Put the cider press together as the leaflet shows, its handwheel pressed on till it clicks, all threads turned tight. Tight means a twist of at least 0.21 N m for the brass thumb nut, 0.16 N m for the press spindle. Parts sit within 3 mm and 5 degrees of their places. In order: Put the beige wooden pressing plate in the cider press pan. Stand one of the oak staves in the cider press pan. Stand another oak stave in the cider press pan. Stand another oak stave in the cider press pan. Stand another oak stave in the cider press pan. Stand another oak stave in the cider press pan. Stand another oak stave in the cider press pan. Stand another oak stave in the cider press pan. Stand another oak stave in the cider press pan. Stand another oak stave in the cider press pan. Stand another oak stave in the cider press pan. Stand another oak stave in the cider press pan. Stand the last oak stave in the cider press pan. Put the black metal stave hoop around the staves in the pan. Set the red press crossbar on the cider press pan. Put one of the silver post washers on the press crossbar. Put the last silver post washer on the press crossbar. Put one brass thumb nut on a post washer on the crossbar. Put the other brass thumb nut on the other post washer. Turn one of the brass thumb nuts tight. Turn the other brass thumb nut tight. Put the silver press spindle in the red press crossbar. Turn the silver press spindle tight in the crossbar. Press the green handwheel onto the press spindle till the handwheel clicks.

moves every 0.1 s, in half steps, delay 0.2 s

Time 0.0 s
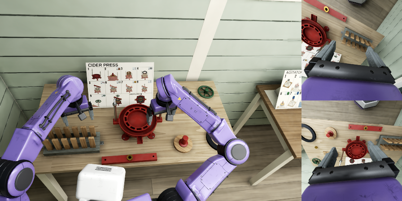C551 R526701384500600500407500462094e589677339 L439706379500600500407500462094e420650297

hold
R500494500 L500494500
R500482500e500482500 L500482500e500482500
R500464500e500464500 L500464500e500464500
R500444500e500446500 L499444499e500448500
R500432497e497438500 L499432499e501442499
R499432499e497438500 L499432499e500442500
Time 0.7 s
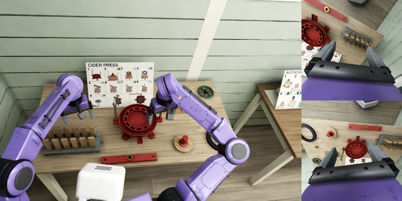C551 R526699384500600500407500462094e589675339 L439704379500600500407500462094e420648297

R499436499e499440499 L500436500e500442500
R500442500e500442500 L500442500e500442500
R500448500e503446500 L500448500e500442500
R500462500e503454500 L500462500e500448500
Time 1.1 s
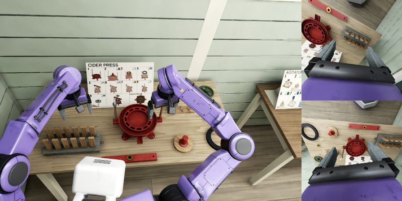C551 R526688384500600500407500462094e589665339 L439693379500600500407500462094e420639297

hold
hold
L500498500
hold
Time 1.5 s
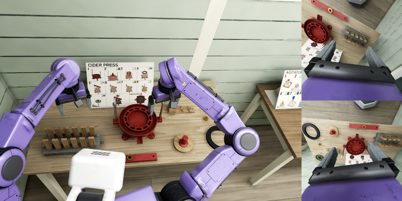C551 R526682384500600500407500462094e589658339 L439686379500600500407500462094e420630297

hold
hold
R508516509500490500462
R519536521500480500500
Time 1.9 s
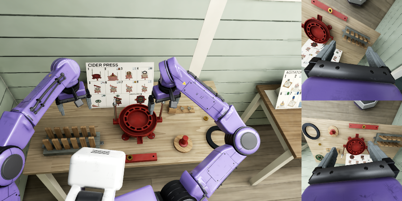C551 R526682384500600500407500462094e589657339 L439686379500600500407500462094e420630297

R534564537500466500500
R543582547500456500500
R550594555500450500500
R551598556500448500500
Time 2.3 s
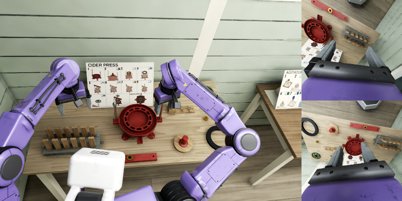C551 R529687387500600500412500452056e591660339 L439686379500600500407500462094e420630297

R553598552500448500500
R553598549501448499500
R558600545501448499500
R559600541501448499500
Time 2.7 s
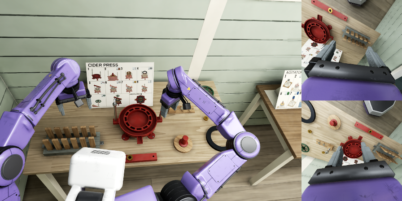C551 R537703396500600499429499429056e594667338 L439686379500600500407500462094e420630297

R565602535500448500500
R565600530500448500500
R570602523500448500500
R570600517503448500500
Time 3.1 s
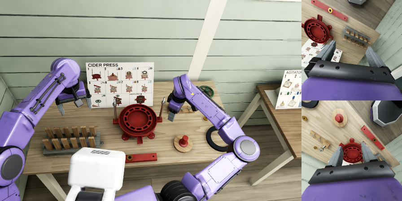C551 R546719403500600499453499412056e596673337 L439686379500600500407500462094e420630297

R573600512503448500500
R573600506501448499500
R572600505501446499500
R566604501500446500500
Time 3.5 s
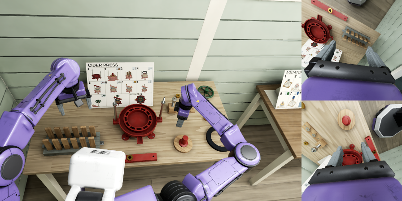C551 R558735406500600500480500402056e599680334 L439686379500600500407500462094e420630297

R561608501500448500500
R552612501500448500500
R544614500501448499500
R533612500503450500500
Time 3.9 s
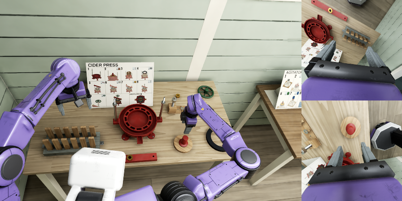C551 R568752406500600499510499400056e601684331 L439686379500600500407500462094e420630297

R520598501503462500500
R508576500501476501500
R503548500
hold
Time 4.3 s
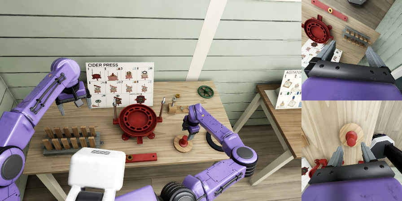C551 R573770406500600500535500406056e600685332 L439686379500600500407500462094e420630297

hold
hold
hold
hold
hold
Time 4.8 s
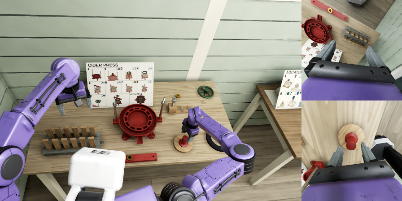C551 R574774406500600500537500407056e599684334 L439686379500600500407500462094e420630297

hold
R497498500
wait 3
R500518500
R501536501
R501554501
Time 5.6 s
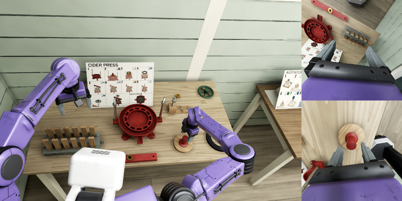C551 R573774406499600500537500407056e599684334 L439686379500600500407500462094e420630297

R501560501
R500558500
R500550500501500499500
R500532500
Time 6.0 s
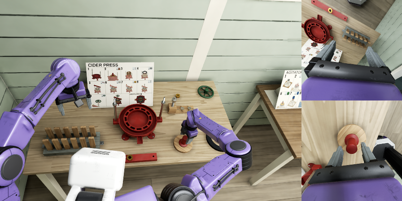C551 R573781407500600500537500407056e596683338 L439686379500600500407500462094e420630297

hold
hold
hold
hold
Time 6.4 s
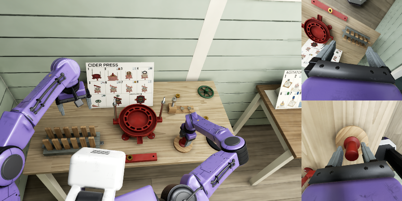C551 R573787407500600500537500407056e594683342 L439686379500600500407500462094e420630297

R500500500500500500460
R500500500500500500460
R500500500500500500460
R500500500500500500490
R500486500500500500490
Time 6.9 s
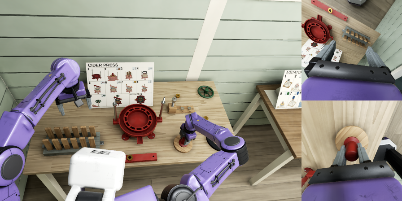C551 R574787407500600500537500407033e594683342 L439686379500600500407500462094e420630297

R497460500500500500490
R481430503
R453406505
R422400507
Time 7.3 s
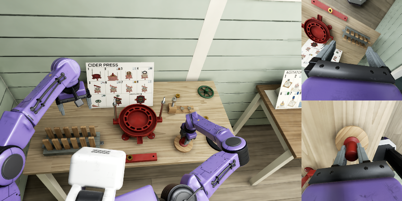C551 R574785407500600500537500407034e595683341 L439686380500600500407500462094e420630297

R395408510
R376424513
R369436517
R366444523
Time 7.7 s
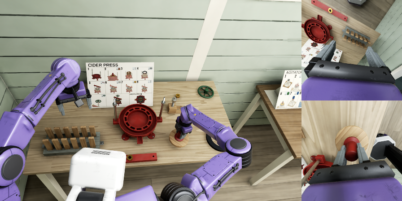C551 R562771408500600500537500407034e596681339 L439686379500600500407500462094e420630297

R369446528
R370446538
R372446547
R377448558
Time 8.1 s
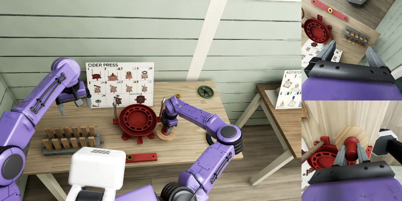C551 R541762412500600500537500407034e587674348 L439686379500600500407500462094e420630297

R381448568
R386456577
R387466581
R398494578
